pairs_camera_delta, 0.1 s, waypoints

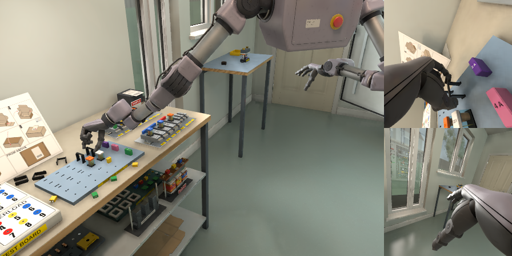R 567 -243 1474, -46 59 67, -7 -77 63, 96, tips 15 -12 123, 26 105 124, 5 106 125, -16 106 122, -40 102 103. L -442 85 1233, -28 96 -7, 91 25 -32, 30, tips 15 -14 124, 23 -79 126, 5 -39 91, -11 -40 66, -27 -38 59. Base. Camera 655, -3 -90 -44

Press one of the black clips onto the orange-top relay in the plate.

R: position x=+0 y=+0 z=+0 index index_x=+0 index_y=+0 index_z=+0 ring ring_x=+0 ring_y=+0 ring_z=+0 | L: rotation rx=+0.3 ry=+0.2 rz=-0.2 grip=-2 thumb thumb_x=+1 thumb_y=-4 thumb_z=+1 index index_x=+0 index_y=+3 index_z=+0 middle middle_x=+0 middle_y=+0 middle_z=+6 ring ring_x=+0 ring_y=+0 ring_z=+0 little little_x=+0 little_y=+0 little_z=+0 | base forward=+0 left=+0 turn_left=+0.0
